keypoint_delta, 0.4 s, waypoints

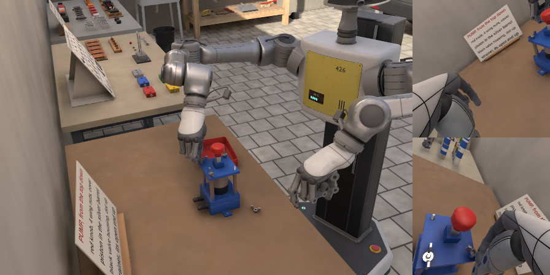R -57 641 976, 0 100 0, -26 0 -96, 0, tips 19 45 122, 19 58 123, 7 47 76, -11 44 67. L 217 612 740, 0 100 0, 93 0 36, 41, tips 13 -11 130, 17 -90 131, 7 -47 80, -11 -43 71. Camera 785, -2 51 86, 100 5 0

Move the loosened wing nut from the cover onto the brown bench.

R500491497499501500501501500t502519490i504484490m500500495r500501495 L500500500t500500500i500500500m500500499r500500500
